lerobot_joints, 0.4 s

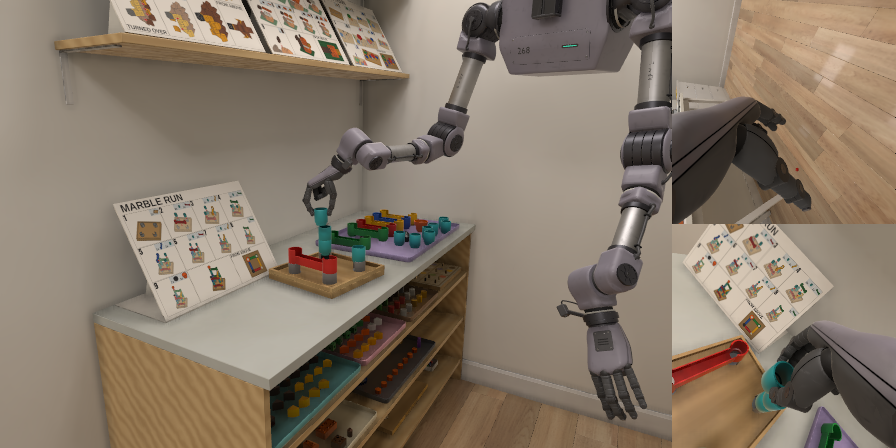R joints 6 12 83 -18 -67 57, 486 -431 927, -1 1 -100, 62 -79 -1, 32, tips 15 22 124, 22 69 125, 5 69 125, -12 42 56, -28 40 51. L joints 8 9 39 147 37 -152, 323 352 661, -39 37 -84, -91 -28 31, 96, tips 15 12 123, 26 -105 124, 5 -106 125, -16 -106 122, -40 -102 103. Torso joints 636. Base. Camera 1304 647 1224, -61 -75 -24, -78 63 0
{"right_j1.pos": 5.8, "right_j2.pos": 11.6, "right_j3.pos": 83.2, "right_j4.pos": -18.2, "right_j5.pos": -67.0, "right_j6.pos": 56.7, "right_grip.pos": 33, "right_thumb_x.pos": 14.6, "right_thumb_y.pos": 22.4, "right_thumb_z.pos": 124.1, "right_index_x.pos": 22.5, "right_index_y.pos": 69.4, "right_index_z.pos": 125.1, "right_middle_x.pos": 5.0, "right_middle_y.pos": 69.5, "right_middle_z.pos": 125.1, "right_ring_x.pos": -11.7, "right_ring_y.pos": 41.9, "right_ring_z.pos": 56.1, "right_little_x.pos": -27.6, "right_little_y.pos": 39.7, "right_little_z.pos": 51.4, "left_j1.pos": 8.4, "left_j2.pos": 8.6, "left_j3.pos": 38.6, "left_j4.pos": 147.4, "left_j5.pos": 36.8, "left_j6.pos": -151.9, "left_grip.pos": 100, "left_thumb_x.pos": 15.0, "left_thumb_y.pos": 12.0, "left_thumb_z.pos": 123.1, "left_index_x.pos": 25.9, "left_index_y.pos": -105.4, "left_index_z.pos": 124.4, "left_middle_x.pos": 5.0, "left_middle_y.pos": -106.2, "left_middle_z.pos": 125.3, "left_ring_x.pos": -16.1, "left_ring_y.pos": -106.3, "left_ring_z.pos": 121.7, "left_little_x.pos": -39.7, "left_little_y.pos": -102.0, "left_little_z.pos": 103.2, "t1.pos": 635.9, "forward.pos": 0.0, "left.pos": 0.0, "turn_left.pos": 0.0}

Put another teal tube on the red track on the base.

{"right_j1.pos": 22.2, "right_j2.pos": 9.8, "right_j3.pos": 56.5, "right_j4.pos": -21.8, "right_j5.pos": -55.6, "right_j6.pos": 57.8, "right_grip.pos": 18, "right_thumb_x.pos": 16.5, "right_thumb_y.pos": 41.2, "right_thumb_z.pos": 119.1, "right_index_x.pos": 21.5, "right_index_y.pos": 59.4, "right_index_z.pos": 122.5, "right_middle_x.pos": 5.0, "right_middle_y.pos": 61.2, "right_middle_z.pos": 122.3, "right_ring_x.pos": -11.5, "right_ring_y.pos": 41.5, "right_ring_z.pos": 56.3, "right_little_x.pos": -27.4, "right_little_y.pos": 39.8, "right_little_z.pos": 51.4, "left_j1.pos": 8.4, "left_j2.pos": 8.7, "left_j3.pos": 38.6, "left_j4.pos": 147.5, "left_j5.pos": 36.8, "left_j6.pos": -152.0, "left_grip.pos": 100, "left_thumb_x.pos": 15.0, "left_thumb_y.pos": 11.9, "left_thumb_z.pos": 123.1, "left_index_x.pos": 25.9, "left_index_y.pos": -105.4, "left_index_z.pos": 124.4, "left_middle_x.pos": 5.0, "left_middle_y.pos": -106.2, "left_middle_z.pos": 125.3, "left_ring_x.pos": -16.1, "left_ring_y.pos": -106.3, "left_ring_z.pos": 121.7, "left_little_x.pos": -39.7, "left_little_y.pos": -102.0, "left_little_z.pos": 103.2, "t1.pos": 635.9, "forward.pos": 0.2, "left.pos": 0.0, "turn_left.pos": 0.0}
